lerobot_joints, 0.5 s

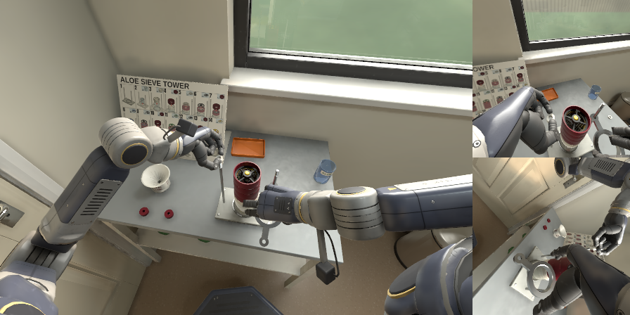R joints 62 96 -122 141 28 -36 27, 321 -115 177, 37 -11 -92, 27 96 0, 96, tips 15 -12 123, 24 105 124, 7 106 125, -10 40 66, -21 39 59. L joints 40 48 -66 115 53 -75 51, 440 2 258, -15 -55 -82, -97 26 0, 4, tips 18 -33 106, 19 -60 108, 7 -44 68, -10 -41 60, -21 -41 54. Torso joints 608. Base. Head -5 52. Camera 108 -7 683, 62 -5 -78, -9 -100 0
{"right_j1.pos": 62.4, "right_j2.pos": 96.2, "right_j3.pos": -121.5, "right_j4.pos": 141.1, "right_j5.pos": 27.5, "right_j6.pos": -36.0, "right_j7.pos": 27.0, "right_grip.pos": 100, "right_thumb_x.pos": 15.3, "right_thumb_y.pos": -12.0, "right_thumb_z.pos": 122.8, "right_index_x.pos": 23.9, "right_index_y.pos": 105.4, "right_index_z.pos": 124.3, "right_middle_x.pos": 6.7, "right_middle_y.pos": 106.4, "right_middle_z.pos": 124.9, "right_ring_x.pos": -9.7, "right_ring_y.pos": 40.3, "right_ring_z.pos": 66.1, "right_little_x.pos": -21.4, "right_little_y.pos": 39.4, "right_little_z.pos": 59.5, "left_j1.pos": 40.3, "left_j2.pos": 48.0, "left_j3.pos": -65.8, "left_j4.pos": 115.1, "left_j5.pos": 53.5, "left_j6.pos": -74.9, "left_j7.pos": 50.9, "left_grip.pos": 5, "left_thumb_x.pos": 17.9, "left_thumb_y.pos": -32.5, "left_thumb_z.pos": 106.1, "left_index_x.pos": 18.6, "left_index_y.pos": -60.3, "left_index_z.pos": 108.5, "left_middle_x.pos": 6.5, "left_middle_y.pos": -43.7, "left_middle_z.pos": 68.2, "left_ring_x.pos": -9.5, "left_ring_y.pos": -41.1, "left_ring_z.pos": 60.0, "left_little_x.pos": -21.4, "left_little_y.pos": -40.6, "left_little_z.pos": 54.3, "t1.pos": 608.4, "forward.pos": 0.0, "left.pos": 0.0, "turn_left.pos": 0.0, "pan.pos": -5.1, "tilt.pos": 51.6}

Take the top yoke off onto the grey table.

{"right_j1.pos": 61.4, "right_j2.pos": 97.5, "right_j3.pos": -122.3, "right_j4.pos": 137.2, "right_j5.pos": 33.4, "right_j6.pos": -30.5, "right_j7.pos": 27.3, "right_grip.pos": 100, "right_thumb_x.pos": 15.3, "right_thumb_y.pos": -9.0, "right_thumb_z.pos": 123.8, "right_index_x.pos": 23.8, "right_index_y.pos": 102.4, "right_index_z.pos": 125.3, "right_middle_x.pos": 6.7, "right_middle_y.pos": 102.4, "right_middle_z.pos": 124.9, "right_ring_x.pos": -9.7, "right_ring_y.pos": 40.3, "right_ring_z.pos": 66.2, "right_little_x.pos": -21.2, "right_little_y.pos": 39.5, "right_little_z.pos": 59.5, "left_j1.pos": 44.5, "left_j2.pos": 45.8, "left_j3.pos": -66.7, "left_j4.pos": 116.9, "left_j5.pos": 53.9, "left_j6.pos": -75.4, "left_j7.pos": 48.5, "left_grip.pos": 2, "left_thumb_x.pos": 17.8, "left_thumb_y.pos": -33.9, "left_thumb_z.pos": 105.1, "left_index_x.pos": 18.3, "left_index_y.pos": -57.7, "left_index_z.pos": 106.9, "left_middle_x.pos": 6.5, "left_middle_y.pos": -43.7, "left_middle_z.pos": 67.5, "left_ring_x.pos": -9.6, "left_ring_y.pos": -41.3, "left_ring_z.pos": 59.9, "left_little_x.pos": -21.2, "left_little_y.pos": -40.6, "left_little_z.pos": 54.2, "t1.pos": 608.4, "forward.pos": -0.1, "left.pos": 0.1, "turn_left.pos": 0.0, "pan.pos": -5.1, "tilt.pos": 51.6}
